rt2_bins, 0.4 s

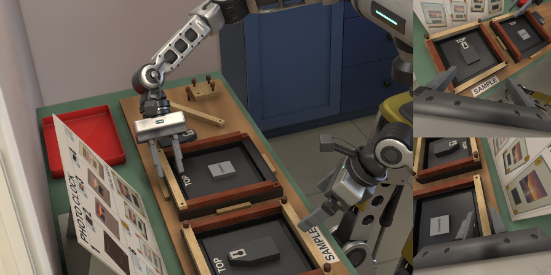R 569 -114 68, 5 64 -77, 100 -9 0, 35. L 388 213 143, 45 -46 -77, -71 -71 0, 110. Base. Camera 872 1083 955, -26 -79 -55, -93 36 -8

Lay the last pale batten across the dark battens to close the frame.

0 112 97 153 122 127 147 173 128 128 128 128 128 128 0 128 128 128
